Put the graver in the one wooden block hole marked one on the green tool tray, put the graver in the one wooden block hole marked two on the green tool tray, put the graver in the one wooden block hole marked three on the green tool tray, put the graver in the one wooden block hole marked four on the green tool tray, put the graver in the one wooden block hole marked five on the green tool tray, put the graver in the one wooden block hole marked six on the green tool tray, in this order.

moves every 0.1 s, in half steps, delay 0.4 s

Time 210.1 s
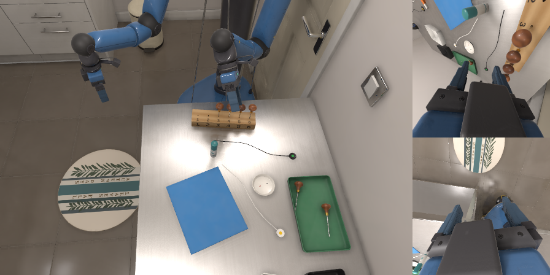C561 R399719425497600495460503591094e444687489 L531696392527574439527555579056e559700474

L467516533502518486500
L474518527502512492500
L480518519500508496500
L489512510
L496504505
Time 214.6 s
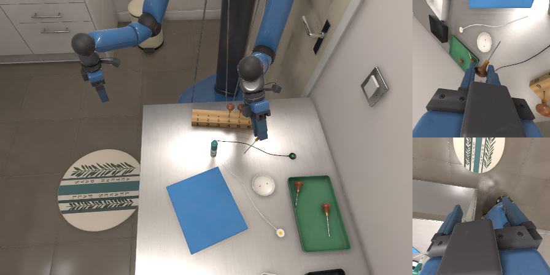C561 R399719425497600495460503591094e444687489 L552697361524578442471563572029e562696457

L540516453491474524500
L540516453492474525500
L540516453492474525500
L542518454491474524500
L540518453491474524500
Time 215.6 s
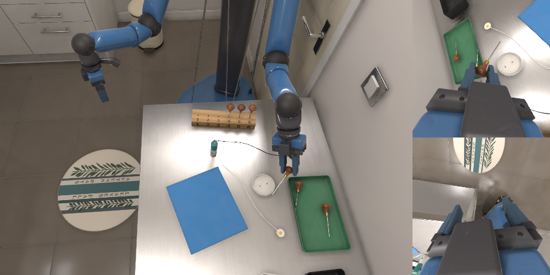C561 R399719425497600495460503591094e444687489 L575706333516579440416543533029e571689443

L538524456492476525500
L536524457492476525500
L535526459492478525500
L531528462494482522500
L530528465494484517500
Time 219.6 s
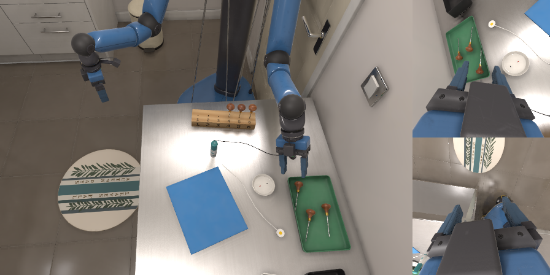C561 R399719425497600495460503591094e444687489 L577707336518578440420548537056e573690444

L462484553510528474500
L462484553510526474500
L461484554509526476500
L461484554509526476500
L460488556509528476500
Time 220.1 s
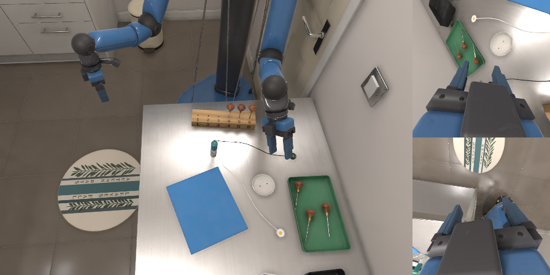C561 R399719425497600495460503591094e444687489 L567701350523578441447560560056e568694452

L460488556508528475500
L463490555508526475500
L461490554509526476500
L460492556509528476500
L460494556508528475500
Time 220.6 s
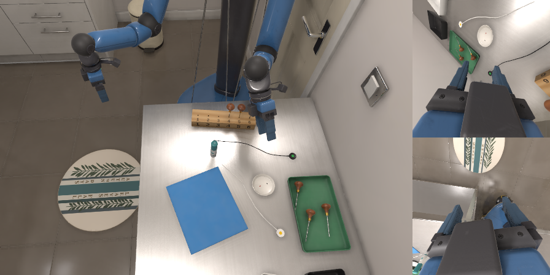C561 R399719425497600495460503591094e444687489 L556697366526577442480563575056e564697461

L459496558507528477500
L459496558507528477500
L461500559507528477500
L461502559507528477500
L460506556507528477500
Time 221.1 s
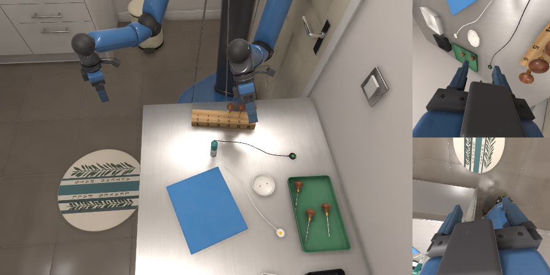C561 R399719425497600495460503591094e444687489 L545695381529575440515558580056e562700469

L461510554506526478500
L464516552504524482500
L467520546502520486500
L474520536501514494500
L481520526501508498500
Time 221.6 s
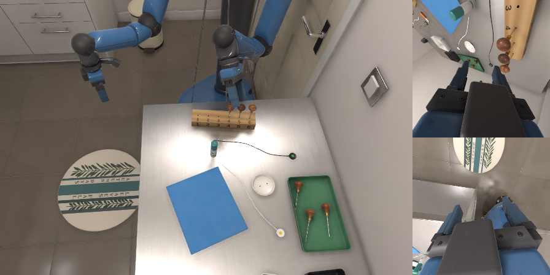C561 R399719425497600495460503591094e444687489 L533696398528572436549546574056e562702479

L490512513500504500500
L498504504
hold
hold
L502514492
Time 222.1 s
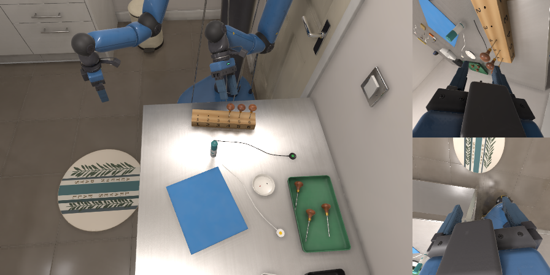C561 R399719425497600495460503591094e444687489 L526701408526570433563541567056e566703485

L505530485
L508538479
L508538477
L507534481
L506524487
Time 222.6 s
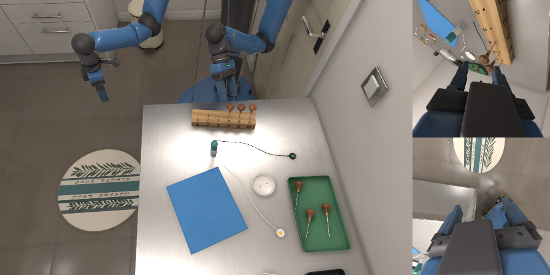C561 R399719425497600495460503591094e444687489 L526703407525570433563541566056e567703486

L503510495
L500502500
hold
L500500500500500500460
L500500500500500500460
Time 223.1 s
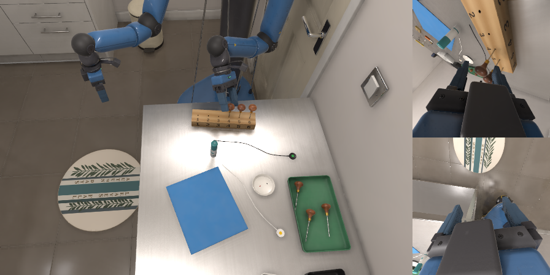C561 R399719425497600495460503591094e444687489 L528712402525570433563541567056e570703487

L500500500500500500460
hold
L500498500500500500460
L500498500500500500461
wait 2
L500490500
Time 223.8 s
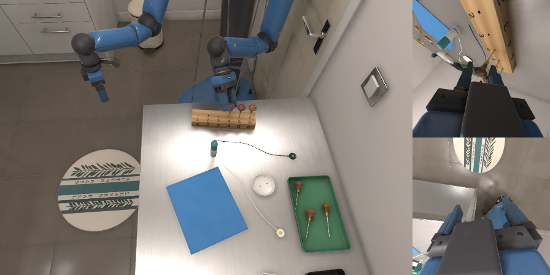C561 R399719425497600495460503591094e444687489 L528712402525570433563541566032e570703487

L500472500
L502452501
L502436501
L509436491498494504500
L524446472498482510500
L535462459495474515500
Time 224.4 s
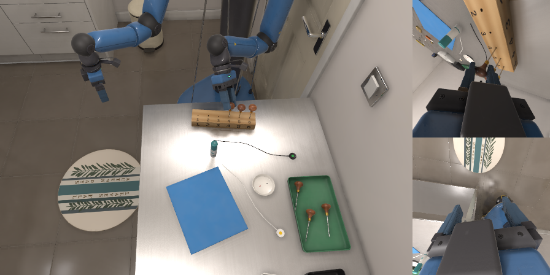C561 R399719425497600495460503591094e444687489 L528709402525570433563541566029e569703487

L538478458493470519500
L538488458493470519500
L537494460492470521500
L537498460491470520500
L537500460491470520500
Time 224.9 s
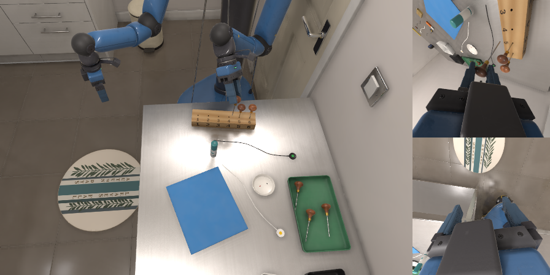C561 R399719425497600495460503591094e444687489 L533694397528571435551546572029e562702479

L535502459491470520500
L536504457491470520500
L537504460491470520500
L536506462490470522500
L537506460488470521500
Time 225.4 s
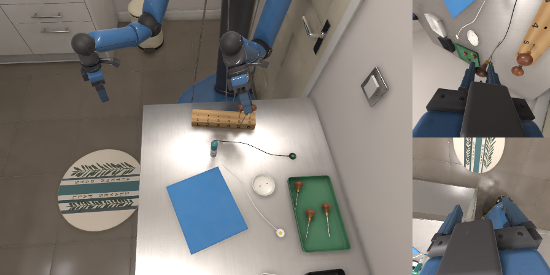C561 R399719425497600495460503591094e444687489 L543693385532572438519559579029e561700472

L537508460489470519500
L536510462489470519500
L534510461488472521500
L534510461488472521500
L536510462488472521500
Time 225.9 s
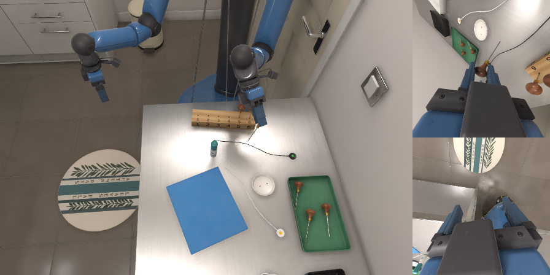C561 R399719425497600495460503591094e444687489 L553695373535573441483567573029e562699466

L536510462488472521500
L536512462486470520500
L534512461486470520500
L535512463488472521500
L535512463488472521500
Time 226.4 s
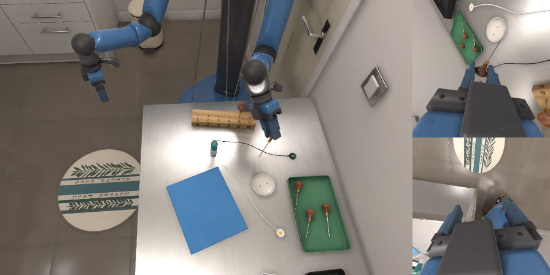C561 R399719425497600495460503591094e444687489 L563698362537574444451567556029e564697459

L536514462486472520500
L535516463486472520500
L533514463486472520500
L533516463486472520500
L535516463486472520500
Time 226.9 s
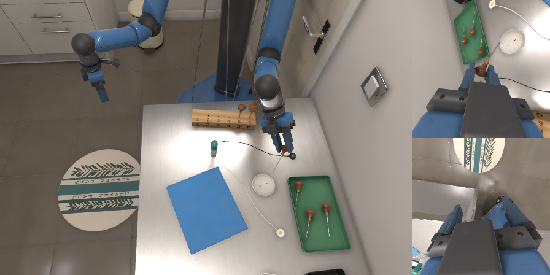C561 R399719425497600495460503591094e444687489 L573702351538575446426560530029e567694453

L534516465486472520500
L532516464486472520500
L532520464486474520500
L534520465485474522500
L533520467485472522500
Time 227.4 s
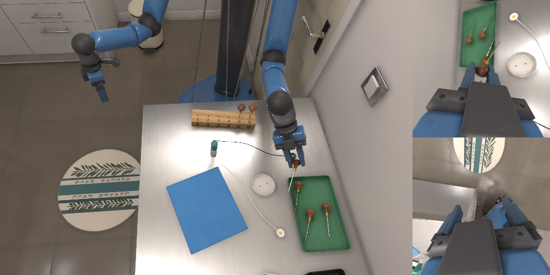C561 R399719425497600495460503591094e444687489 L583706341539575446411546500029e570691446

L532520466486472520500
L531522468486472520500
L531520468484474519500
L530522470487476518500
L527524471489480515500
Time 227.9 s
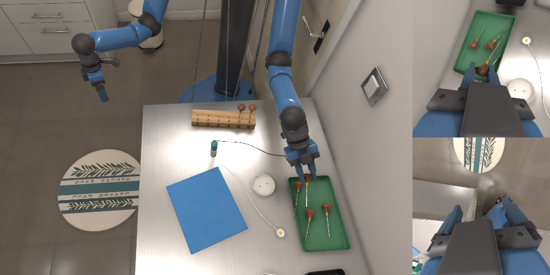C561 R399719425497600495460503591094e444687489 L592712331538576447408526471029e573687440

L524524474490484511500
L521524479494488508500
L516516485497494505500
hold
hold
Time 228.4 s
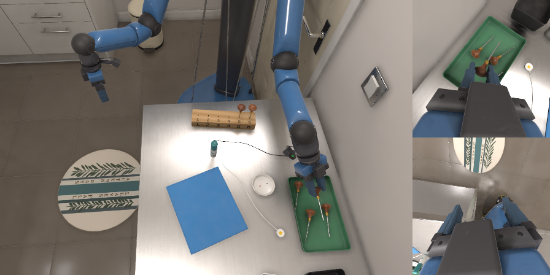C561 R399719425497600495460503591094e444687489 L601719322538575446415505447029e577682433

hold
hold
hold
L500514500
L500530500
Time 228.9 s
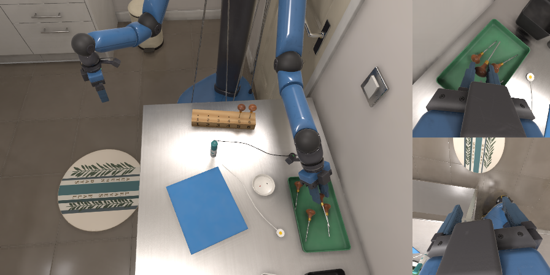C561 R399719425497600495460503591094e444687489 L604723318538576447418500442029e578679430

L500538500
L498540499498500499500
L499532502
L499522502500500500510
L499512502
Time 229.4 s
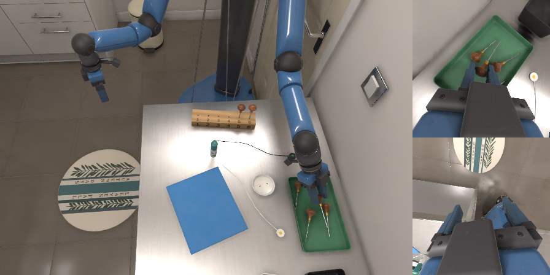C561 R399719425497600495460503591094e444687489 L604727318538576447418500442029e578679430

hold
hold
L502496501
L502480501
L499464502
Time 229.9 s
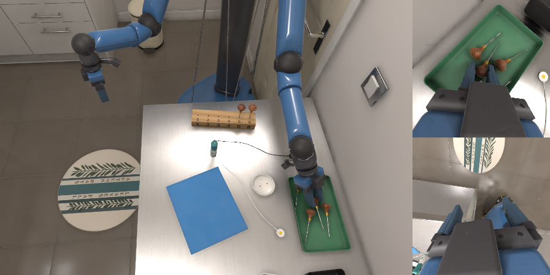C561 R399719425497600495460503591094e444687489 L603734318538575446418500442036e578678429

L490452511503506495500
L483448521507514490500
L480454528511520485500
L476462531513524482517
L474470532514526480500
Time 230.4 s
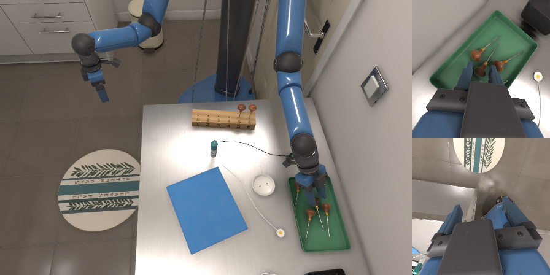C561 R399719425497600495460503591094e444687489 L603728319538575446418501443039e578679430

L474472532515526478500
L475474535515526478500
L474476536514528480500
L474478536514526480500
L472478535514526480500
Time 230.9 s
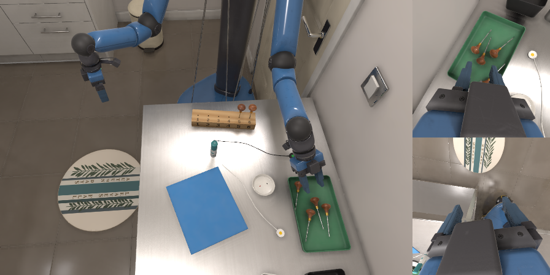C561 R399719425497600495460503591094e444687489 L597717327538575446409520463050e575685437

L469480536514526480500
L471480537514526480500
L471480537514528480500
L471482537514528480500
L470484539514526480500
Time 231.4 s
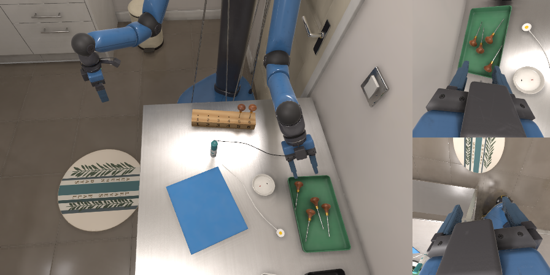C561 R399719425497600495460503591094e444687489 L589711337539575446409541491056e572690444

L472482540512526479500
L470484539514526480500
L470484539514526480500
L470484539513528482500
L470486539513528482500
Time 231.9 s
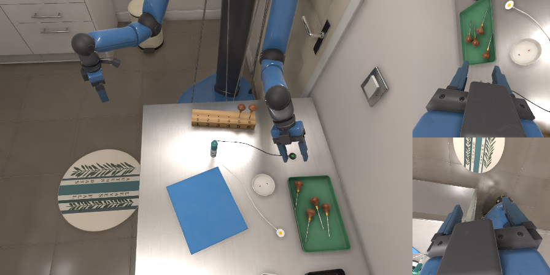C561 R399719425497600495460503591094e444687489 L581705348540574446421557520056e569694451

L470488539512526479500
L470488541512526479500
L471488542514528480500
L470488541513528482500
L470490541511528481500
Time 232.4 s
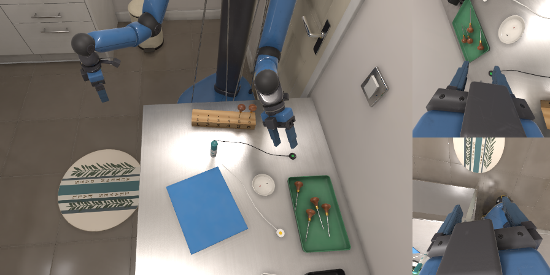C561 R399719425497600495460503591094e444687489 L572701359539573444441566547056e567697458

L470490541512528479500
L469490543512528479500
L469490543511528481500
L469494543511528481500
L469494543511528481500
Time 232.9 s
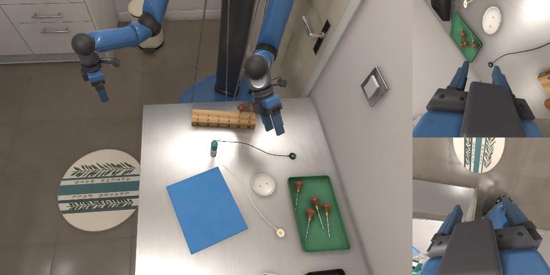C561 R399719425497600495460503591094e444687489 L564698370538573443470568567056e566699466

L470496544509528480500
L469496543509528480500
L469498543509528480500
L469498543509528480500
L469502543509528480500
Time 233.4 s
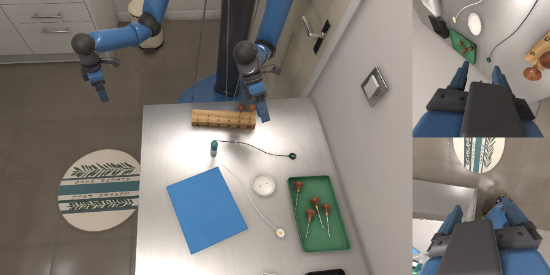C561 R399719425497600495460503591094e444687489 L555696382535572440503563578056e565701473

L469504543509530482500
L470506544509528482500
L471508542509526482500
L471512537505524485500
L473516534503522488500
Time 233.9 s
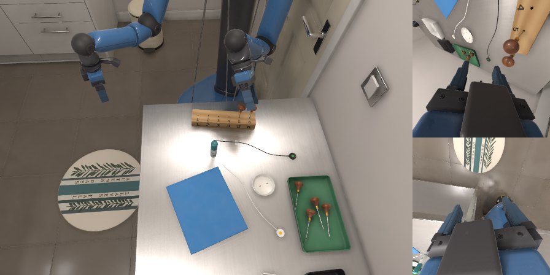C561 R399719425497600495460503591094e444687489 L546696394532571437537552577056e567702481

L477520529503516493500
L484518524501510498500
L491512514
hold
hold
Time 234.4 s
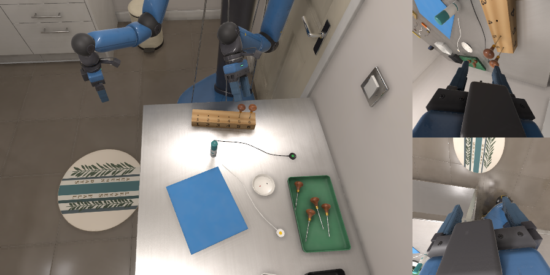C561 R399719425497600495460503591094e444687489 L538699405527570434561541568056e571703488

hold
L503514493502500501500
L508528484
L509536480
L508538479
L506532483
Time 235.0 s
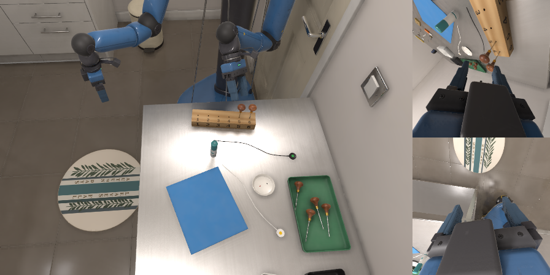C561 R399719425497600495460503591094e444687489 L536701407525570433563541566056e573704490

L506522487
L503512495
hold
hold
L500498500500500500460
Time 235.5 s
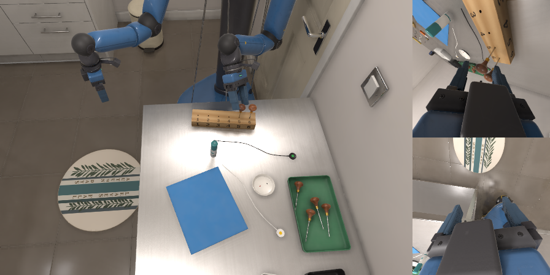C561 R399719425497600495460503591094e444687489 L538711402525570433562541567056e575704492

L500498500500500500460
L500498500500500500460
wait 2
L502500501500500500460
L502500501500500500470
hold
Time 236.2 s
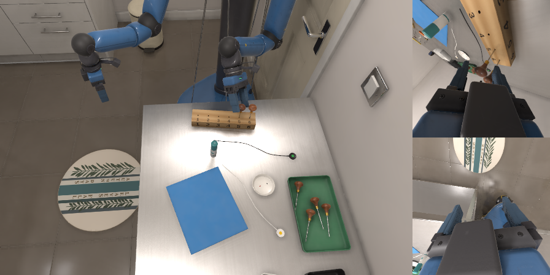C561 R399719425497600495460503591094e444687489 L539712402525570433563541567056e575704492

L500498500
L500482500
L500462500
L500444500
L504432497500498500500
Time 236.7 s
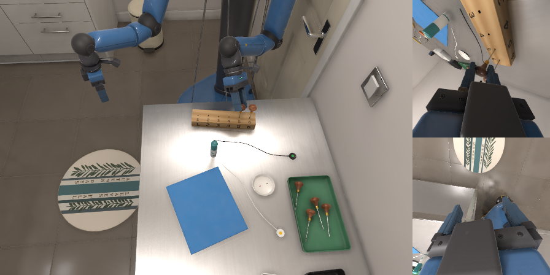C561 R399719425497600495460503591094e444687489 L539712402525570433562541566029e576704492

L517440484497488505500
L528454469496476514500
L533472463494470517500
L535486463491468518500
L534494465491468518500
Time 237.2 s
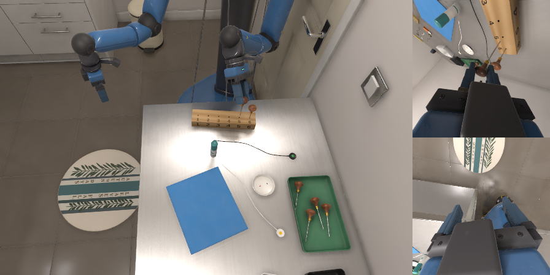C561 R399719425497600495460503591094e444687489 L539699401526570434561541567029e571703488

L533496467491470518500
L534498465491470518500
L534500465491470520500
L534502465489468519500
L534504465489468519500
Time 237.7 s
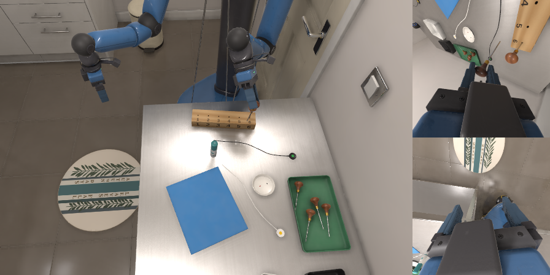C561 R399719425497600495460503591094e444687489 L549693391532571438532554578029e566702479

L534506465489470519500
L533506467489470519500
L533506467489470519500
L533508467489470519500
L534508465487470518500
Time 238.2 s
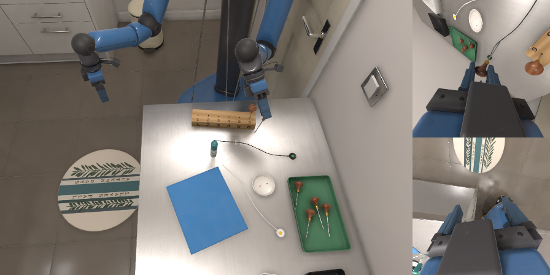C561 R399719425497600495460503591094e444687489 L558694381537572441497564577029e565701473

L533508467488470516500
L532508469487470518500
L533510467487470518500
L533512467487470518500
L533510467487472518500
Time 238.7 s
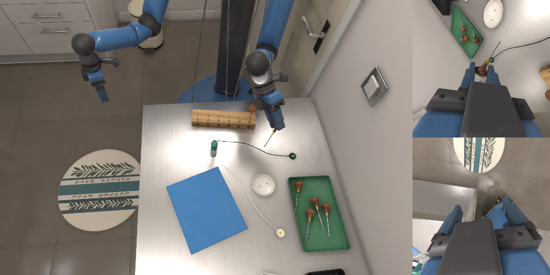C561 R399719425497600495460503591094e444687489 L568697371541573445464569563029e566699467

L532510469487472518500
L532512469485470517500
L532512469485470517500
L532514469484472519500
L532514469484472519500
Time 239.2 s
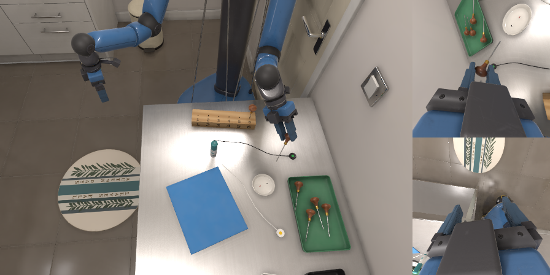C561 R399719425497600495460503591094e444687489 L577700362543574448437566540029e567697460

L532514469485470517500
L532514469485470517500
L531514468485472517500
L532514471485472517500
L532514471483470516500
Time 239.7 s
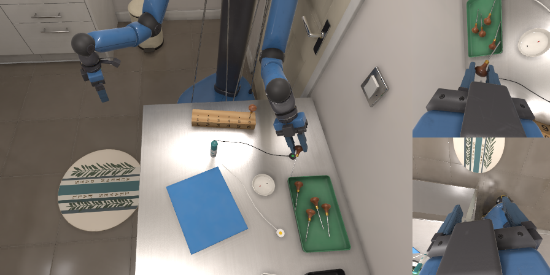C561 R399719425497600495460503591094e444687489 L586704353545574450418557510029e570695455

L532516471483470516500
L530518470484472519500
L532518471484472519500
L532518471483472516500
L531520473483472516500
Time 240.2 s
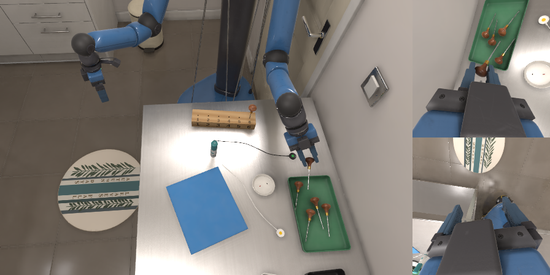C561 R399719425497600495460503591094e444687489 L595708344547574453412542478029e572692448

L529520472483470516500
L528520473483472516500
L527520475483474516500
L525522474486476515500
L525522476488480512500
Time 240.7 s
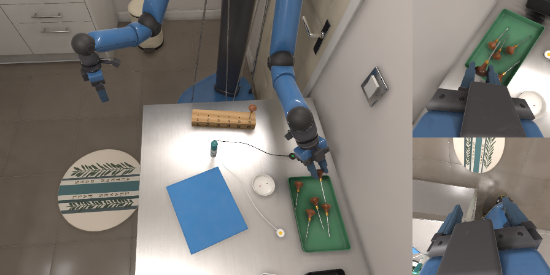C561 R399719425497600495460503591094e444687489 L604714336547575454417521448029e575688442

L523522480492486507500
L518520484496490505500
L509510491
hold
L500498500
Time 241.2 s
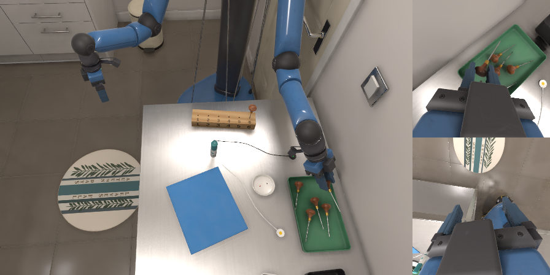C561 R399719425497600495460503591094e444687489 L611721329548576455430502429029e579684435

hold
L502502501
L500516500
L500528500
L500536500498500499500
L499538502
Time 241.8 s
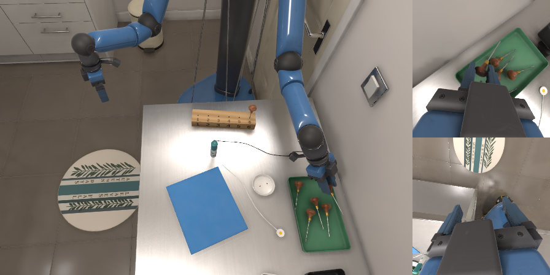C561 R399719425497600495460503591094e444687489 L613722327548576456432500427029e580681433

L499532502
L500522500499502502510
L500510500
L499502502500500500500
hold
